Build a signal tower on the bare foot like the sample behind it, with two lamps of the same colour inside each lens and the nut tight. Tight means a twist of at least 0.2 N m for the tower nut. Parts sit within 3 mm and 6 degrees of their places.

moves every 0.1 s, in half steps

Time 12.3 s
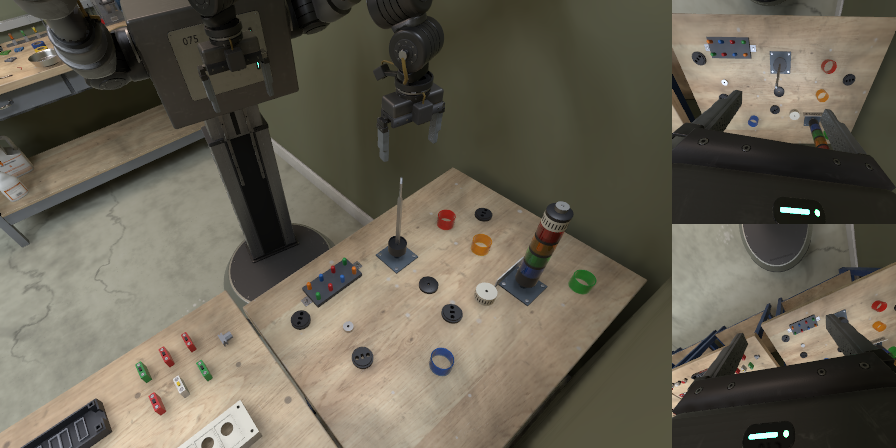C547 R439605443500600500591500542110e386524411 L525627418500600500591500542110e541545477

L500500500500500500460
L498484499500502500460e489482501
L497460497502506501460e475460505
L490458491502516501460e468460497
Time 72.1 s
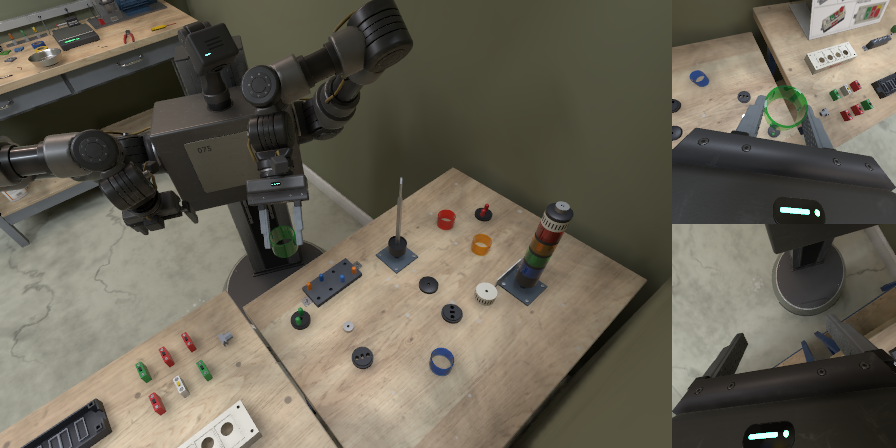C547 R381667414492592538598500522110e321594386 L459643369504568427400500495049e511576436

L481618501e448522445
L494620500e451530446
L498618501e459544436
L500620500e461562426
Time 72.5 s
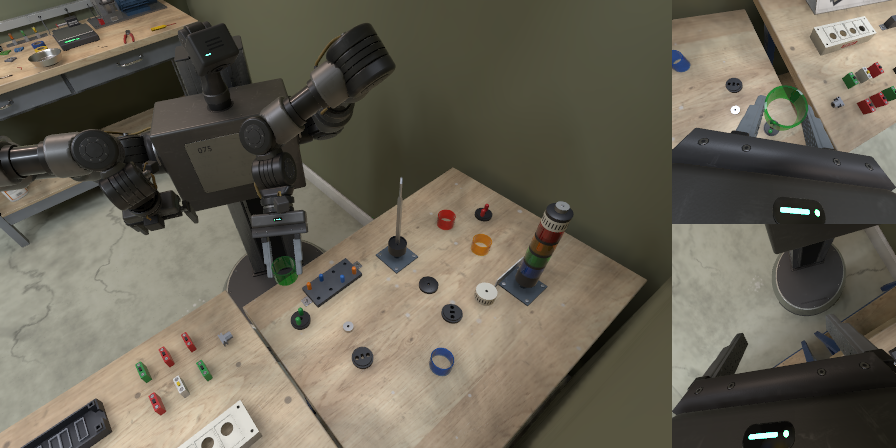C547 R382667414492592538598500522110e321594386 L456667369503568427400500495049e501582424

L500620500e460572425
L500620500e457582427
L499616502e457586433
L499596502e466574446
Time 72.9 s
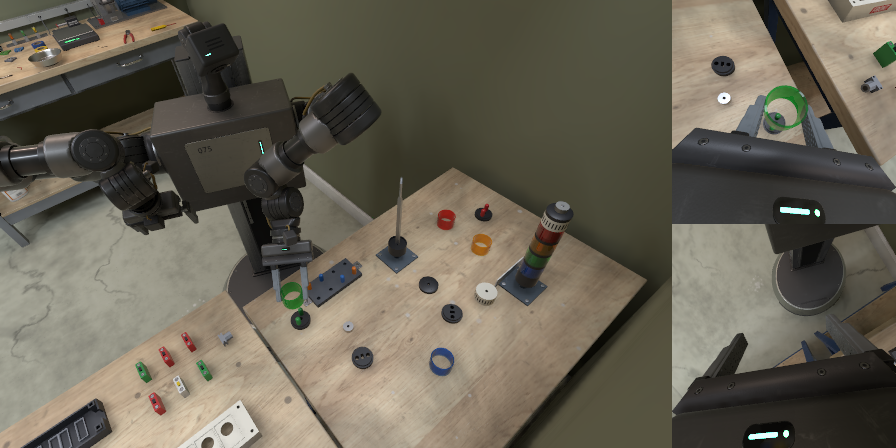C547 R382667414492592538598500522110e321594386 L456691369503568427400500495049e493598409

L499572502
L500538500
hold
hold
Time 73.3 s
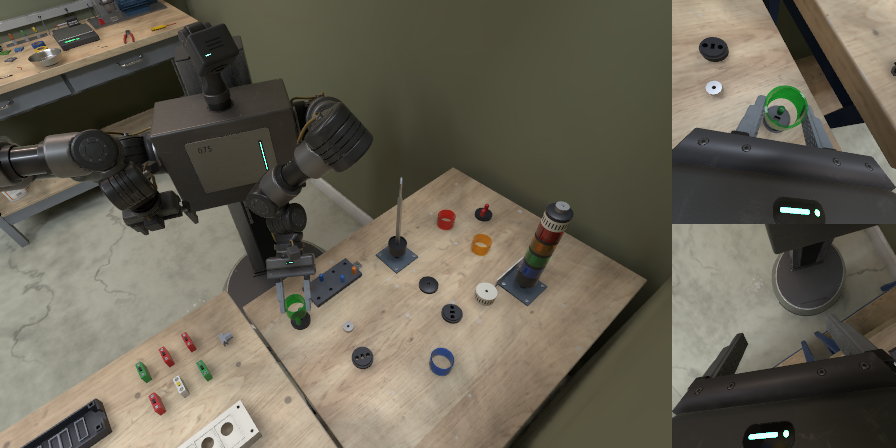C547 R382667414492592538598500522110e321594386 L456701369503568427400500495049e489606404

hold
hold
hold
L502500501
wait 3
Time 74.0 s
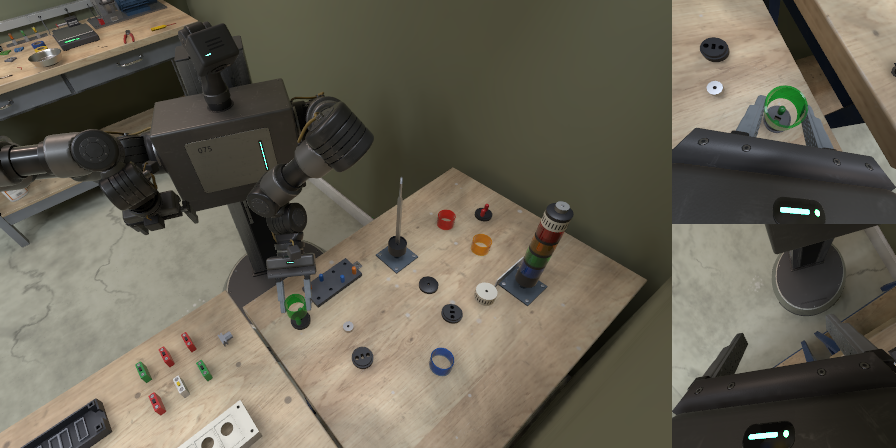C547 R382667414492592538598500522110e321594386 L456701369503568427400500495049e490606404

L502510501
L503522503
L503532503
L502536501
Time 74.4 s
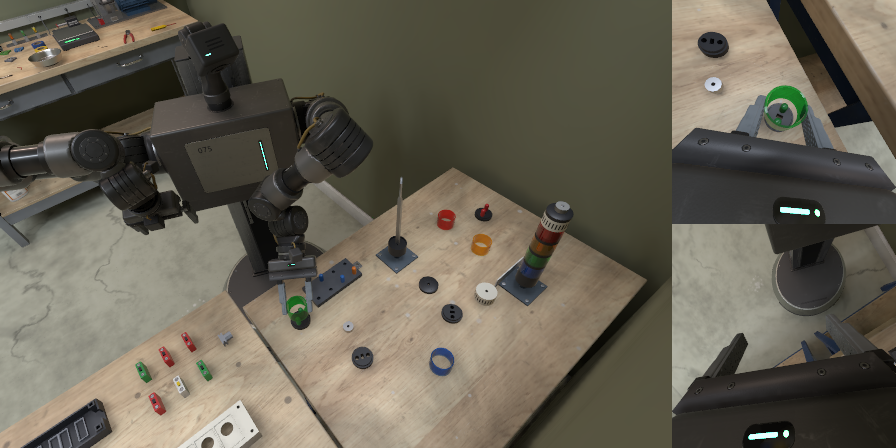C547 R382667414492592538598500522110e321594386 L457704369503568427400500495049e489609403

L500534500
L500528500
L500522500
L500516500
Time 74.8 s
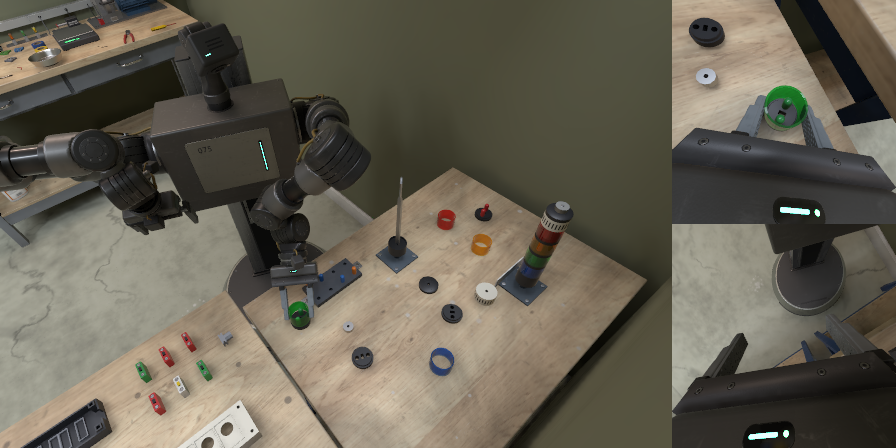C547 R382667414492592538598500522110e321594386 L457710369503568427400500495049e488615400

L500510500
hold
hold
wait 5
L499502502500500500513
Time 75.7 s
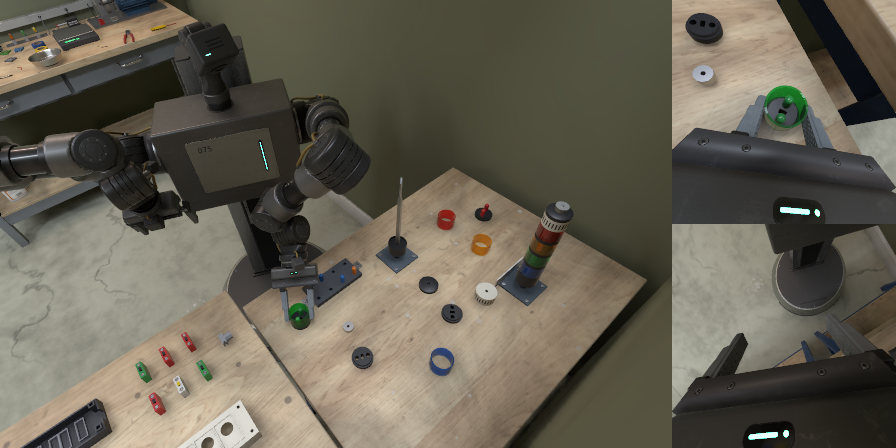C547 R382667414492592538598500522110e321594386 L457711369503568427400500495049e488616400

hold
hold
hold
hold
hold
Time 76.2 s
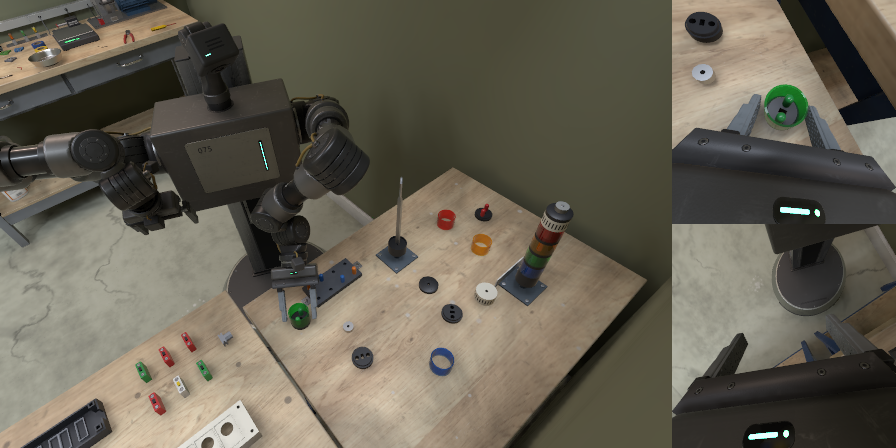C547 R382667414492592538598500522110e321594386 L457712369503568427400500495062e487616400

L500474500
L502448499
L507424496502500501500e535428536
L516418494504500501500
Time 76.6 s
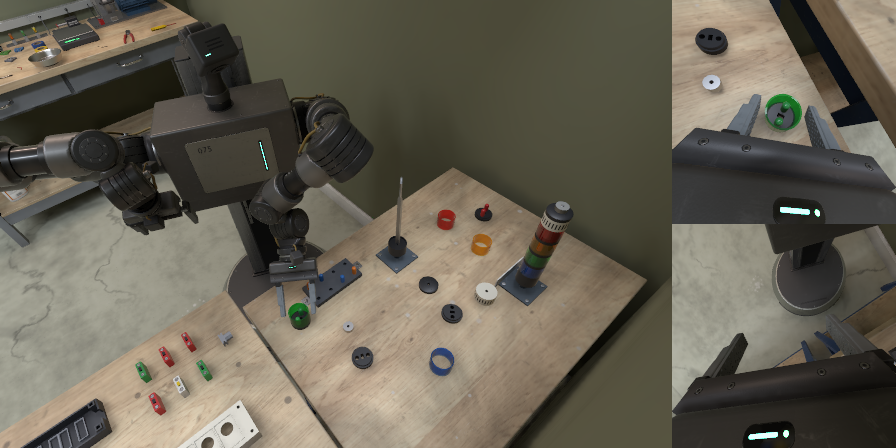C547 R382667414492592538598500522110e321594386 L457703369503568427400500495062e491608403

L539418482508500500500
L562422473515500500500
L577430466518500501500
L582434464520502502500
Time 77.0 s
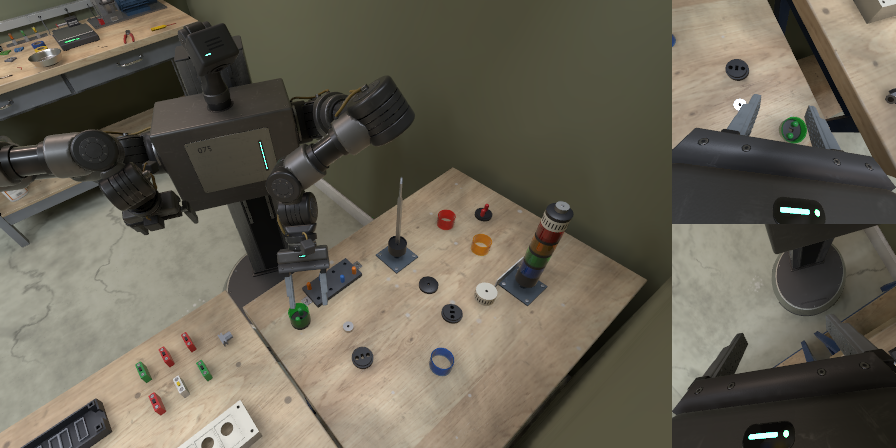C547 R382667414492592538598500522110e321594386 L467688364503574433400500495062e513599415

L584442462520502502500
L587448461521500500500e577494558
L591460460523500501500e553496545
L594466457523500501500e538500534
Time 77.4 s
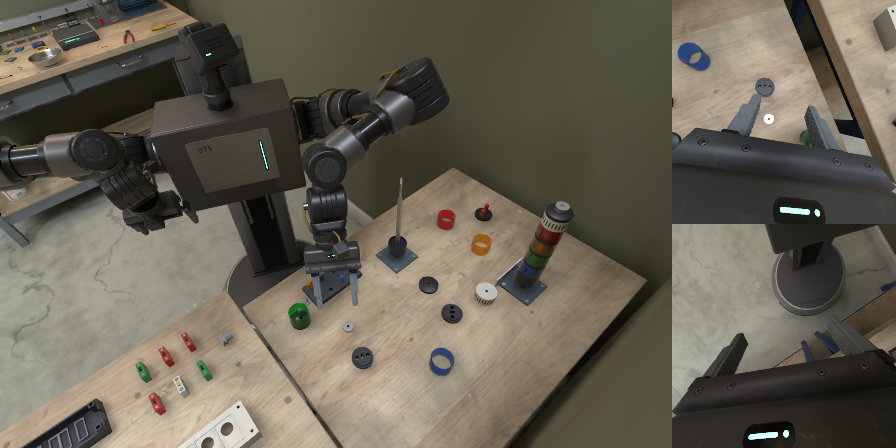C547 R382667414492592538598500522110e321594386 L485677357502583445400500495062e530598427

L597476456523500501500e526506518
L596484458523500501500e513508506
L581492466518500501500
L559498476515500500500
